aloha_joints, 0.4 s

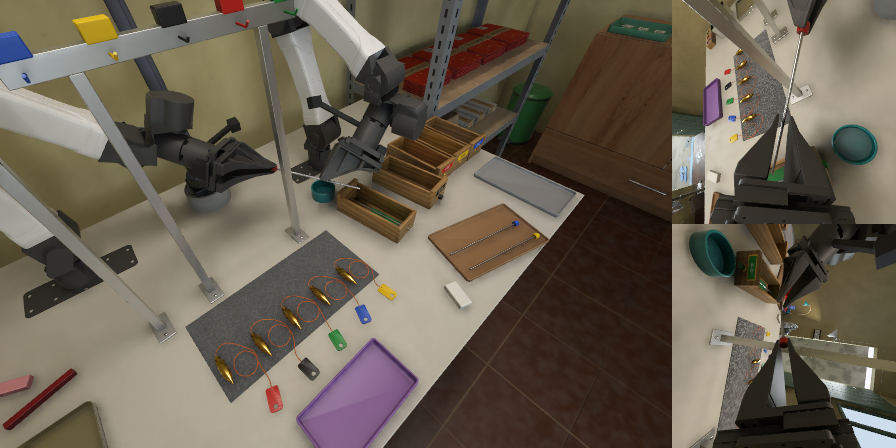R joints 86 -8 143 -22 134 96, 174 102 930, 74 61 -28, 10 32 94, 10. L joints -15 -18 140 60 39 39, 235 191 901, 19 -76 -63, -74 31 -59, 14. Camera 650 -97 1301, -54 41 -74, 62 78 -2
[-0.259, -0.318, 2.437, 1.040, 0.676, 0.683, 0.19, 1.504, -0.144, 2.498, -0.376, 2.338, 1.674, 0.14]

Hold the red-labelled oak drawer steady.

[-0.410, -0.323, 2.356, 1.259, 0.734, 0.521, 0.34, 1.504, -0.144, 2.498, -0.378, 2.338, 1.673, 0.08]
